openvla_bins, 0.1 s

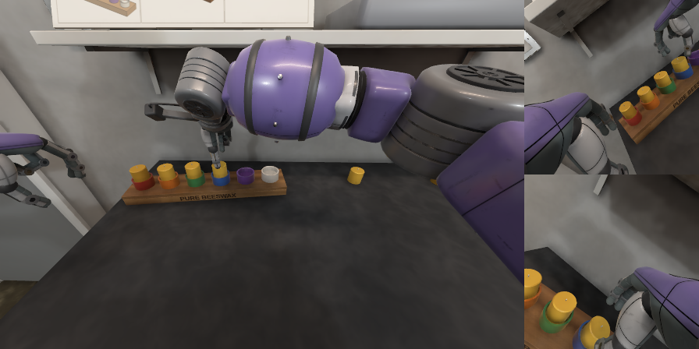R -114 -50 452, -3 73 68, -13 -68 73, 52, tips 15 13 125, 24 80 125, 6 80 125, -10 40 66. L -374 20 322, 2 69 73, -9 73 -68, 52, tips 15 -13 124, 24 -80 125, 6 -80 126, -10 -40 66. Base. Head 0 35. Camera 333, 0 -82 -57

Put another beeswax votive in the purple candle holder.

129 128 128 128 128 128 135 128 129 128 128 127 128 128 127 128 128 128 128 128 128 128 128 128 128 137 128 128 128 128 128 128 128 128 128 128 128 128 128 128 128 128 128
